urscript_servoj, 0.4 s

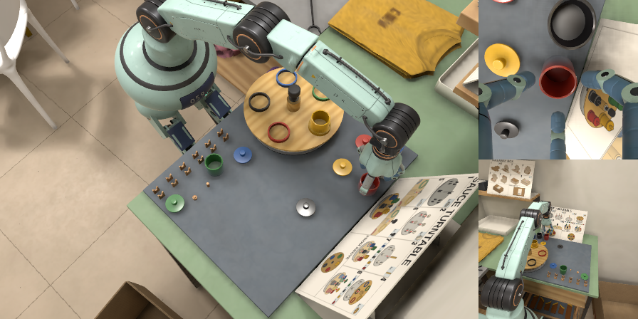R joints -6 49 45 -1 75 24, 646 65 88, 0 0 -100, 95 -32 0, 57, tips 0 -37 146, 32 18 146, -32 18 147. Torso joints 172. Base. Camera 797 -463 1171, -36 27 -89, 71 70 -7
servoj([-0.0981, 0.8592, 0.7811, -0.0154, 1.3128, 0.4229])
rq_move(153)
set_thumb([0.000, -0.037, 0.146])
set_index([0.032, 0.018, 0.146])
set_middle([-0.032, 0.018, 0.147])
set_torso([0.172])
set_base([0.000, 0.000, 0.0000])

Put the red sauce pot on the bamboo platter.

servoj([-0.0974, 0.8827, 0.8149, -0.0156, 1.2554, 0.3562])
set_thumb([0.000, -0.036, 0.146])
set_middle([-0.032, 0.018, 0.146])
